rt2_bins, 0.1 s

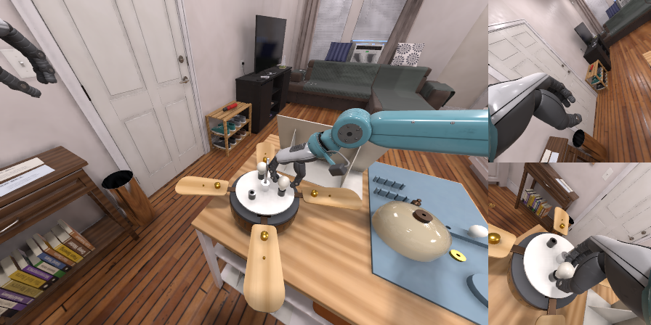R 518 -120 193, 0 1 -100, 50 86 1, 37, tips 15 21 124, 21 72 125, 4 73 126. L 508 388 466, 34 1 -94, -94 -5 -34, 26, tips 15 -26 124, 21 -68 125, 5 -68 125. Base. Head 0 39. Camera 175 -1 542, 78 0 -63, 0 -100 0

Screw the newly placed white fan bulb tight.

0 128 128 128 128 128 128 156 128 128 128 128 128 128 128 128 128 128 128 128 128 128 128 185 128 128 128 128 128 128 128 128 128 128 128 128 128 128
